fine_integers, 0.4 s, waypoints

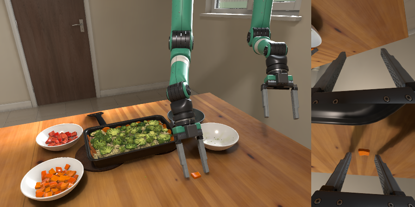R 385 -341 20, 58 -3 -81, 5 100 0, 53. L 366 -12 132, 58 -33 -74, 50 87 0, 80. Base. Camera 824 -635 468, -85 33 -40, 37 93 -2
38514,-34140,2037,633,25175,-253,5300,36619,-1156,13213,6241,23428,-2413,8000,0,0,0

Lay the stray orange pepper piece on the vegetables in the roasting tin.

38630,-34113,1476,642,25183,-259,5300,36596,-1146,13180,6244,23435,-2419,8000,-13,-4,0
